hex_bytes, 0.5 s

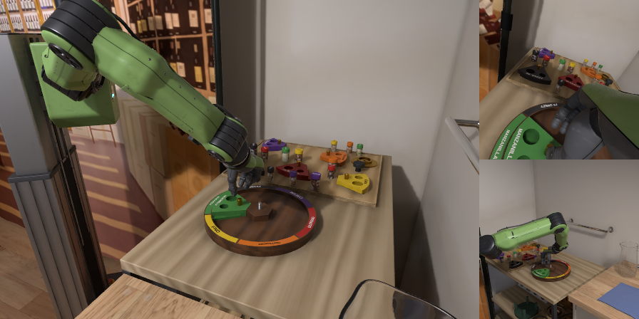R -7 360 679, -14 97 21, 59 -9 80, 26, tips 15 26 124, 24 67 126, 7 68 125, -10 40 66. Base. Camera 444, -1 38 92, 100 2 0

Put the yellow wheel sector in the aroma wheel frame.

8078027F3800800800B9A8008008008008008008008008008008008008008008DD
